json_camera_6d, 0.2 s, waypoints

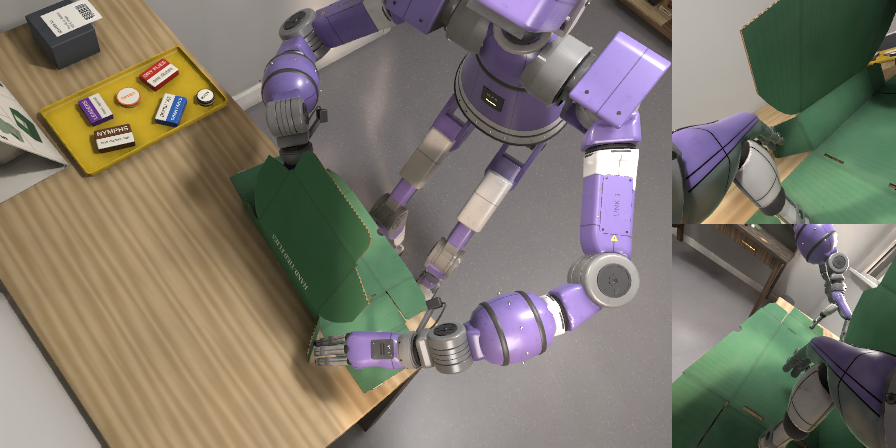R -51 -31 1339, -14 49 86, 53 77 -35, 83, tips 15 -2 124, 21 96 125, 4 96 125, -13 97 122. L 19 235 1223, -41 25 88, 91 9 40, 95, tips 16 7 124, 21 -103 125, 4 -103 126, -13 -103 122. Base. Camera 1201, 13 -49 -87
{"right": {"position": [-0.051, -0.031, 1.339], "rotation": [0.836, -0.405, 0.370, 0.529, 0.773, -0.349], "gripper": 0.083, "thumb": [0.015, -0.002, 0.124], "index": [0.021, 0.096, 0.125], "middle": [0.004, 0.096, 0.125], "ring": [-0.013, 0.097, 0.122]}, "left": {"position": [0.019, 0.235, 1.223], "rotation": [-0.020, -0.965, 0.260, 0.912, 0.089, 0.401], "gripper": 0.095, "thumb": [0.016, 0.007, 0.124], "index": [0.021, -0.103, 0.125], "middle": [0.004, -0.103, 0.126], "ring": [-0.013, -0.103, 0.122]}, "base": [0.000, 0.000, 0.000]}

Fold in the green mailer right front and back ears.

{"right": {"position": [-0.043, -0.001, 1.350], "rotation": [0.839, -0.413, 0.355, 0.530, 0.770, -0.355], "gripper": 0.083, "thumb": [0.015, -0.002, 0.124], "index": [0.021, 0.097, 0.125], "middle": [0.004, 0.096, 0.125], "ring": [-0.013, 0.096, 0.122]}, "left": {"position": [0.019, 0.235, 1.226], "rotation": [-0.018, -0.966, 0.260, 0.909, 0.092, 0.407], "gripper": 0.093, "thumb": [0.015, 0.005, 0.124], "index": [0.021, -0.103, 0.125], "middle": [0.004, -0.103, 0.126], "ring": [-0.013, -0.103, 0.122]}, "base": [0.000, 0.000, 0.000]}
